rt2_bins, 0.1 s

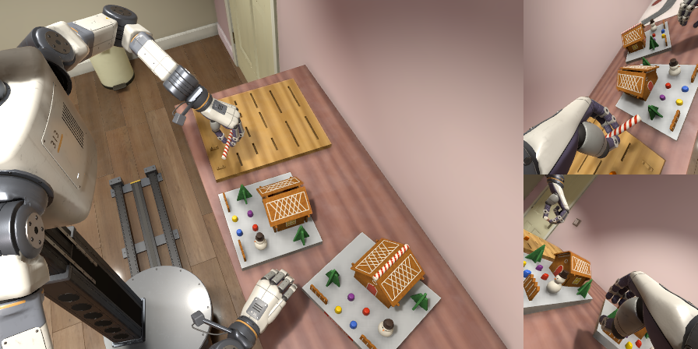R 490 -228 111, 46 49 -74, 52 53 67, 30, tips 15 24 124, 21 69 126, 4 69 125, -12 70 122, -27 72 109. L 433 199 179, 0 1 -100, -94 34 0, 8, tips 15 -34 124, 24 -57 125, 6 -57 126, -10 -43 56, -22 -42 51. Base. Camera 463 -589 1070, 4 59 -81, 98 -16 -7

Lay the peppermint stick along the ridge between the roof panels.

0 128 128 128 128 128 128 175 128 128 128 128 128 128 128 128 128 128 128 128 128 128 128 134 120 128 128 127 113 255 128 128 128 128 128 128 128 128 128 128 128 128 128 128 128 128 128 128
